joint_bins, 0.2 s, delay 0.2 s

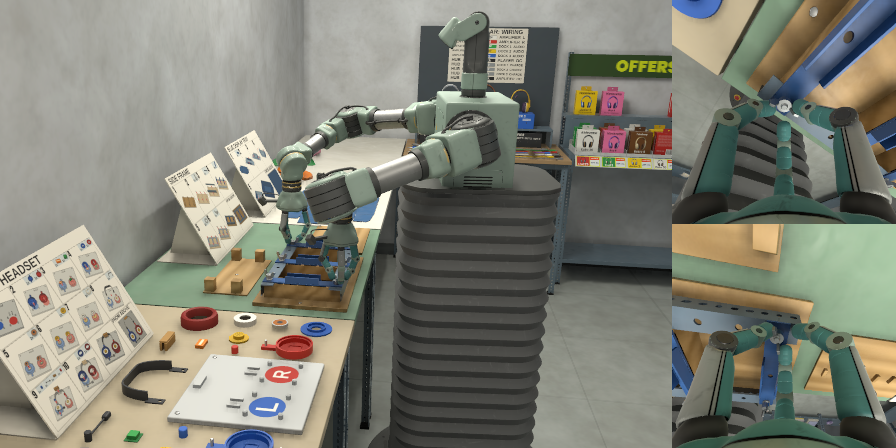R joints 82 39 -104 93 -122 84 -33, 516 -221 66, 0 0 -100, -43 -90 0, 23, tips 0 -21 147, 16 9 147, -15 11 146. L joints 74 30 -101 125 -144 101 43, 352 97 66, 0 0 -100, 92 -40 0, 22, tips 0 20 147, 16 -11 146, -16 -9 146. Torso joints 433. Base. Camera 276 1729 702, 5 -96 -29, -100 -6 1

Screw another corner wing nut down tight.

125 129 132 130 123 131 158 36 128 128 127 128 128 128 127 127 128 142 126 111 128 139 110 57 40 128 128 128 128 128 128 128 128 128 128 128 128 128
